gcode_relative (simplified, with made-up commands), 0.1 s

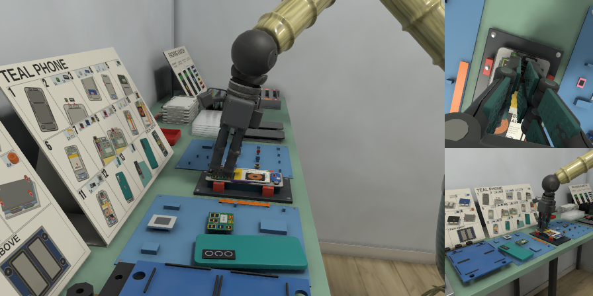R 625 222 54, 20 7 -98, 36 -93 0, 8. Camera 309 859 338, 42 -84 -34, -89 -46 4

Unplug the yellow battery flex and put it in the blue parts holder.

G91 G1 X1.3 Y-2.9 Z4.2 A0.0 B0.0 C0.0 S0.2
